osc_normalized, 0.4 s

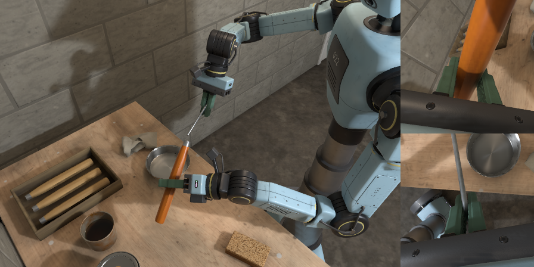R 449 5 221, 19 34 -92, 87 -49 0, 5. L 545 240 167, 96 -17 -23, -29 -52 -81, 26. Camera 423 739 873, 4 -70 -71, -100 -5 0

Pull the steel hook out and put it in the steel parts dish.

[0.126, 0.034, -0.161, 0.011, -0.004, -0.147, 0.99, 0.010, 0.200, 0.013, -0.400, 0.064, 0.148, 1.00]
